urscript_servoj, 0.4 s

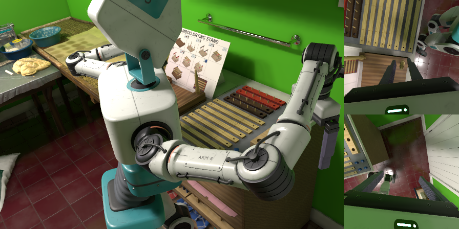R joints 121 54 -94 94 111 -109 43, 439 -301 319, 0 0 -100, 0 -100 0, 128. L joints 93 134 -83 138 106 -87 -43, 192 425 155, 17 -19 -97, -75 -66 -1, 40. Torso joints 326. Base. Camera 1 -882 923, 13 82 -56, 96 -24 -13
servoj([2.1163, 0.9386, -1.6486, 1.6442, 1.9300, -1.9045, 0.7553]) # right
rq_move(0) # right
servoj([1.6214, 2.3344, -1.4452, 2.4158, 1.8417, -1.5121, -0.7536]) # left
rq_move(175) # left
set_torso([0.326])
set_base([0.000, 0.000, 0.0000])

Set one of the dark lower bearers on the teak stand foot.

servoj([2.1140, 0.9395, -1.6495, 1.6459, 1.9288, -1.9018, 0.7553]) # right
servoj([1.5735, 2.0456, -1.3403, 2.3742, 1.8624, -1.5413, -0.3514]) # left
rq_move(122) # left
set_torso([0.327])
set_base([0.000, 0.000, -0.0001])
